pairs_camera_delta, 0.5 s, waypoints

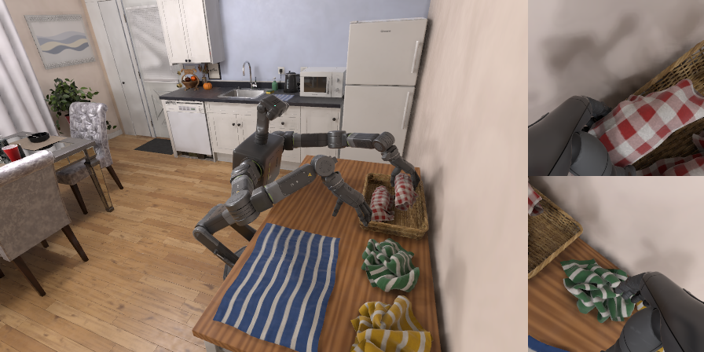R 307 143 1022, 6 88 48, 92 14 -36, 94, tips 15 -8 124, 21 101 125, 4 101 126, -13 102 122, -27 98 106. L 628 43 1309, 6 87 48, -91 -15 38, 69, tips 16 -11 125, 21 -97 126, 4 -93 126, -12 -90 122, -28 -92 108. Base. Camera 1674, -6 -88 -48

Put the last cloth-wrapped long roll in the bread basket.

R: position x=-5 y=+2 z=-5 rotation rx=-0.1 ry=+0.0 rz=+0.1 grip=-1 thumb thumb_x=+0 thumb_y=+1 thumb_z=+0 index index_x=+0 index_y=-1 index_z=+1 middle middle_x=+0 middle_y=+0 middle_z=+0 ring ring_x=+0 ring_y=+0 ring_z=+0 little little_x=-1 little_y=+3 little_z=-2 | L: position x=+8 y=+9 z=-10 rotation rx=-0.2 ry=+0.3 rz=-0.3 grip=-14 thumb thumb_x=+0 thumb_y=-7 thumb_z=+0 index index_x=+0 index_y=+0 index_z=+0 middle middle_x=+0 middle_y=+7 middle_z=+0 ring ring_x=+0 ring_y=+0 ring_z=+0 | base forward=+0 left=+0 turn_left=+0.0
